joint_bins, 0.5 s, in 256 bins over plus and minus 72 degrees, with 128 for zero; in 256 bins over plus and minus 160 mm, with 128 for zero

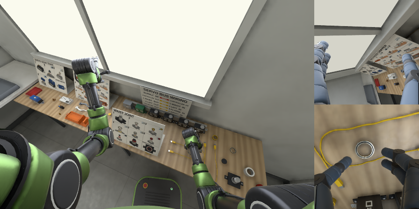R joints -9 -3 82 -34 -99 -60, 404 -227 790, 0 1 -100, 34 94 1, 53, tips 0 -36 146, 12 34 146, -12 34 146. L joints 20 29 108 0 -111 0, 695 445 1250, 86 31 -41, -38 -14 -91, 126, tips 0 75 145, 12 -74 147, -12 -74 147. Torso joints 751. Base. Camera 107 9 1747, 59 6 -81, 11 -99 0

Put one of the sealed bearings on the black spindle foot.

129 131 115 128 137 133 108 128 128 128 128 128 128 128 128 128 128 128 128 128 128 128 255 128 128 128 128 128 128 128 128 128 128 128 128 128
